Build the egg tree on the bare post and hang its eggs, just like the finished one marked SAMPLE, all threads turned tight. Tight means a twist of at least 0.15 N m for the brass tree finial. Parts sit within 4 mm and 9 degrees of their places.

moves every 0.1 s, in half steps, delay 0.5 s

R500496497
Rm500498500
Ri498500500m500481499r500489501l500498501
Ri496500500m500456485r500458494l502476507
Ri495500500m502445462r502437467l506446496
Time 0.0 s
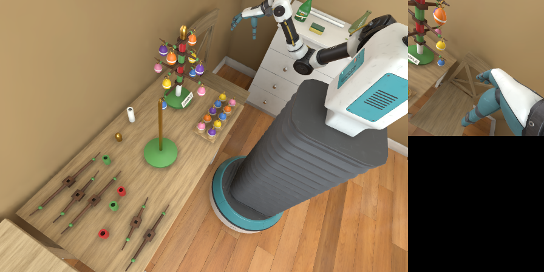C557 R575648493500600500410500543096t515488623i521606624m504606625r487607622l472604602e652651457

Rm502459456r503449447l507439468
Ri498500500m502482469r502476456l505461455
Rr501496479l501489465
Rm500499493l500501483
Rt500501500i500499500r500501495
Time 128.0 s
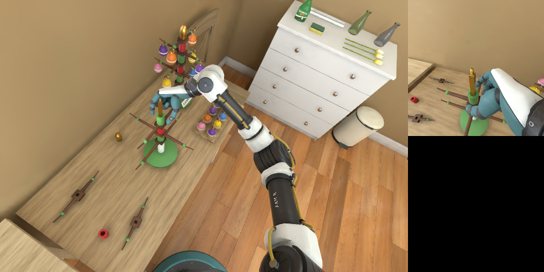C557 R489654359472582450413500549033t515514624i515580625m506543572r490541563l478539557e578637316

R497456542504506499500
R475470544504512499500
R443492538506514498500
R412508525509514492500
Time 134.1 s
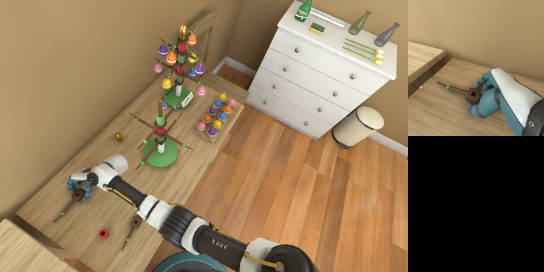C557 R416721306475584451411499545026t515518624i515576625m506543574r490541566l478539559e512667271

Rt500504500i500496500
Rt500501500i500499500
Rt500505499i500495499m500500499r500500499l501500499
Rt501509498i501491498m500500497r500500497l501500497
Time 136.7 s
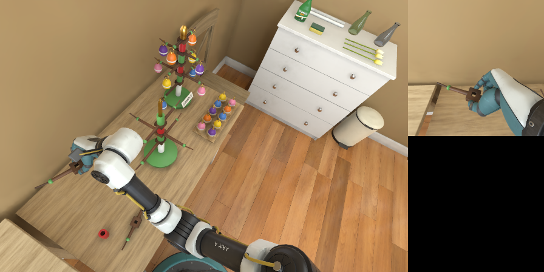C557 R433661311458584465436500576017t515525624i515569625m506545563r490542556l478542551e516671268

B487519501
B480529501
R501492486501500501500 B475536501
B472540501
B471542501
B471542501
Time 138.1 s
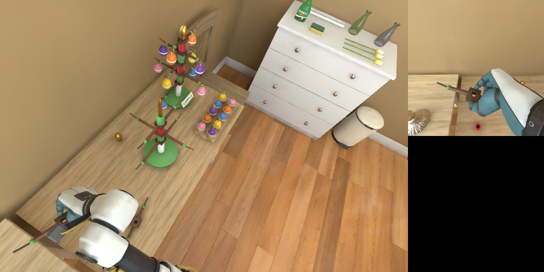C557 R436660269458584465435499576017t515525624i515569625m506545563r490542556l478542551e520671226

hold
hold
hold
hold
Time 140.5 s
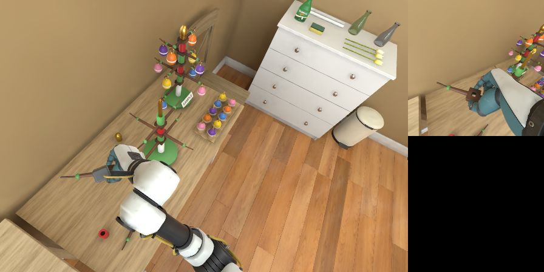C557 R463643304446583490481500598017t515525624i515569625m506545563r490542556l478542551e537663250

R560456580501534499500
R562462582501534499500
R559464581500532500500
R555468577500530500500
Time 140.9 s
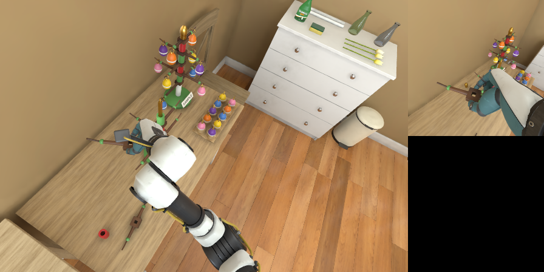C557 R475634322444583503506500600017t515525624i515569625m506545563r490542556l478542551e542654259

R547472568501526499500
R537480550501520499500
R524486530501514499500
R511492512
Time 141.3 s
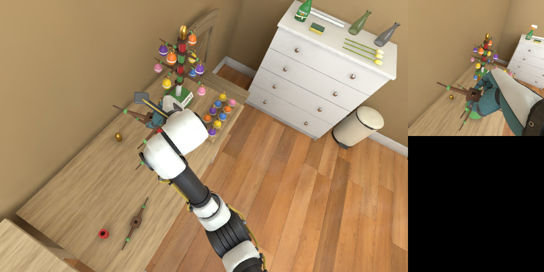C557 R489625341448583518532500595017t515525624i515569625m506545563r490542556l478542551e542643266

hold
hold
hold
hold
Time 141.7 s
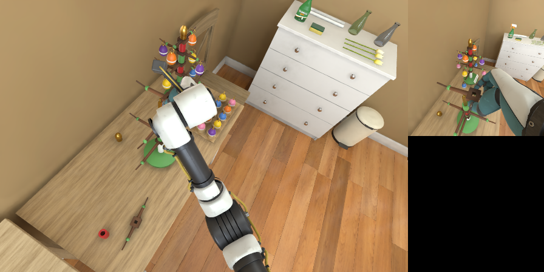C557 R498621355452584526546500589017t515525624i515569625m506545563r490542556l478542551e540636269

hold
hold
hold
hold
hold
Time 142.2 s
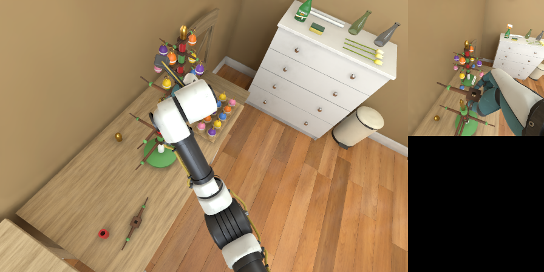C557 R499621356452584527548499588017t515525624i515569625m506545563r490542556l478542551e540636269

hold
R487496498
R474498501499502499500
R459502502
R453506501500504497500
R466512501
R485516498
R500520497
R503522497500500500500
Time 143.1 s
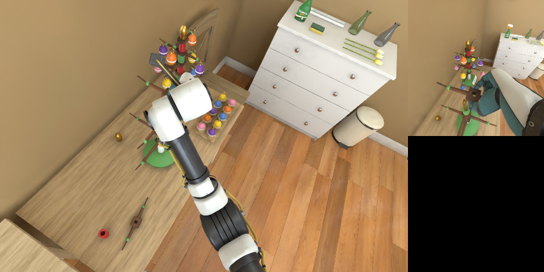C557 R496621357453584527549500587017t515525624i515569625m506545563r490542556l478542551e537635268

R503526497
R500532497
R500546497
R502562496
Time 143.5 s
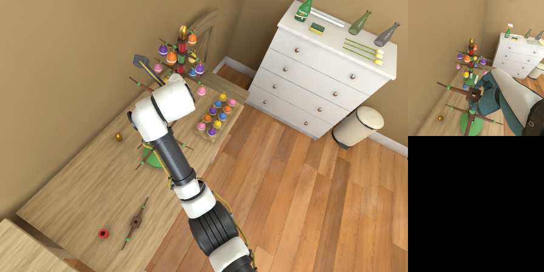C557 R489625357454585527550499587017t515525624i515569625m506545563r490542556l478542551e530633266

R502568496
R502562496500498500500
R502544496
R502524496500498500500
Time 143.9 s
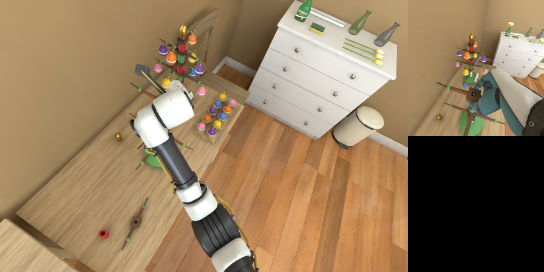C557 R490632357455585527550499587017t515525624i515569625m506545563r490542556l478542551e532637265

R502508496
R502500496500498500500
hold
hold
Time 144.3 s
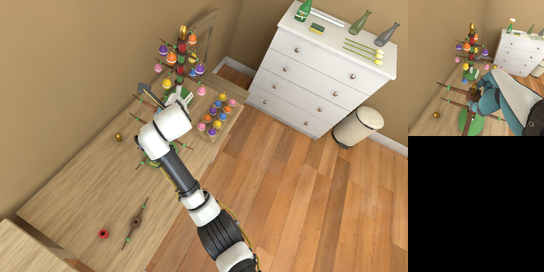C557 R490645357455585527549499587017t515525624i515569625m506545563r490542556l478542551e537645263

hold
hold
R500496497
hold
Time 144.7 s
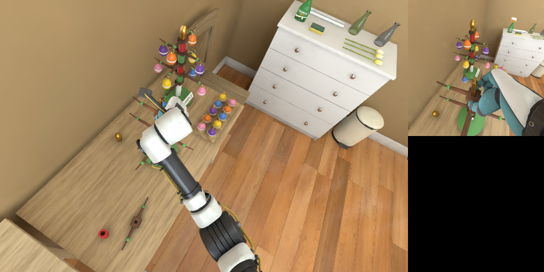C557 R490648357454585527548499587017t515525624i515569625m506545563r490542556l478542551e539647263

hold
R500492497500498500500
R500490497500496500500
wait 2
R502498496
R502500496
Rt500510498i502488497r500501500
hold
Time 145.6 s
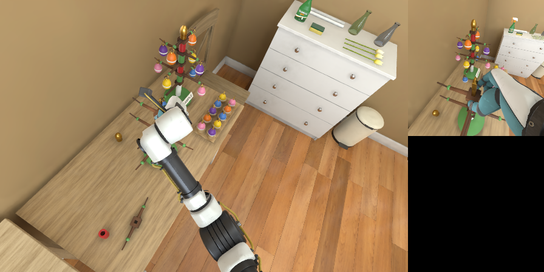C557 R490647357454585526547499588017t515525624i515569625m506545563r490542556l478542551e539647263

hold
hold
hold
hold
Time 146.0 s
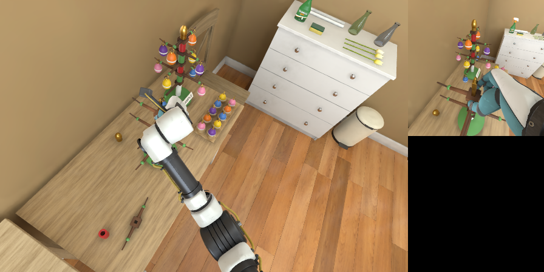C557 R490648357454585525547499588017t515525624i515569625m506545563r490542556l478542551e539647263

hold
hold
R502498496
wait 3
Rt500505499i501494499
Rt499500500i500500501
Rt500498500i500502500
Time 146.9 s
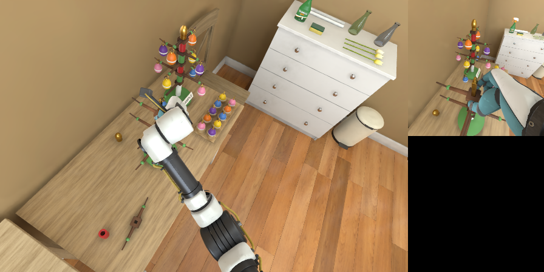C557 R490648357454585525547499588017t515524624i515569625m506545563r490543556l478542551e539647263

Rt500496500i500504500
Rt500492500i500507499m500499503r500499502l500499501
Ri499507500m500499506r500500504l501497503
Rr500499504l501498505
Rm500500506r500497504
Rm500500505r500498504l500500502
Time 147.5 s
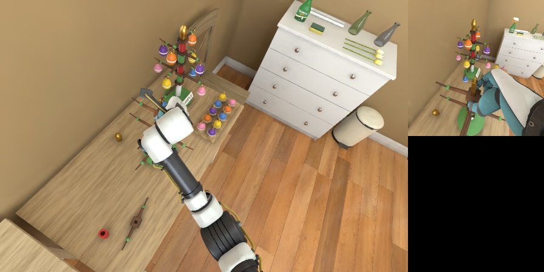C557 R490648357454585525547499588020t515523624i515571626m506545563r490543556l478542551e539647263

Rm500499505r500499505l500500502
R505490493
R510482491l500500502
R519470486l500500502
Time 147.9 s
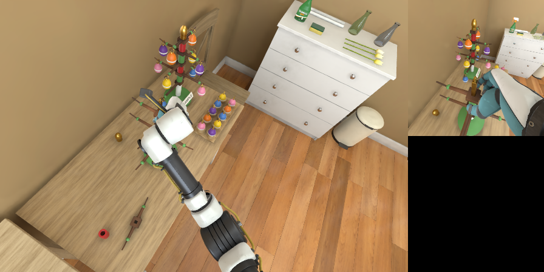C557 R490648357454585525547499588030t514516624i515578626m506544568r490542560l479539555e539647263

R528460480501498501500
R527460470501496501500l501500502
R517470456501492501500
R497488439504484502500
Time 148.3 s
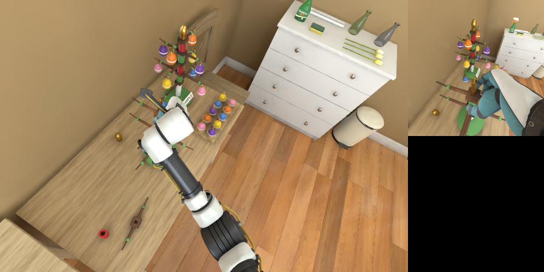C557 R490647357454585525547499588030t515515624i515578626m506543574r490540565l478539557e540647263

R480506424505478503500
R467522412504472504500
R462532403504468504500
R459542403504464504500
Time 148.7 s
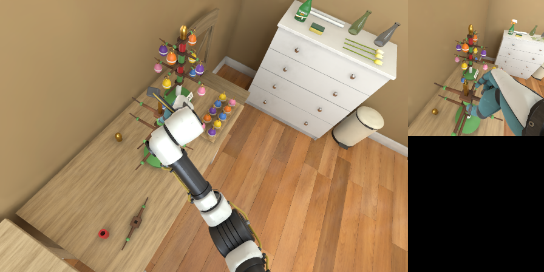C557 R495641352453584525545499589030t515515624i515578626m506543574r490540566l479539559e545648265

R458550404502462506500
R459558408500460506500
R458566414498458504500
R461574423499458501500
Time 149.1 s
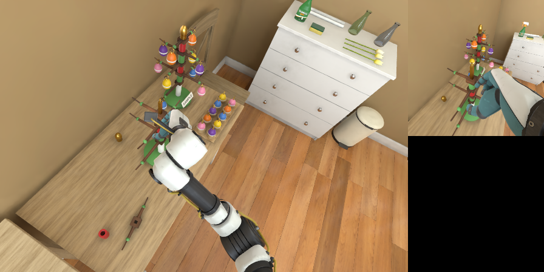C557 R489644335447582519528496596030t515515624i515578626m506543574r490540566l479539560e557657261

R462580430497458500500
R463582437496458498500
R462584440496458498500
R461584441496460498500
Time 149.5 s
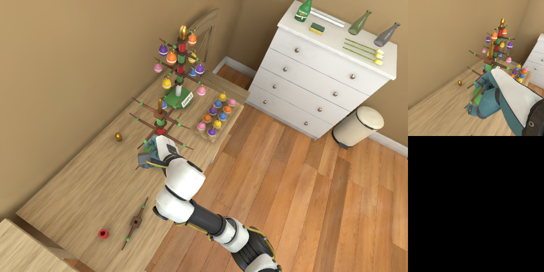C557 R481654318441581507505495600030t515515624i515578626m506543574r490540566l479539560e564664256

R458584438496460498500
R454582436499460499500
R453580435499460499500
R454576436500460497500
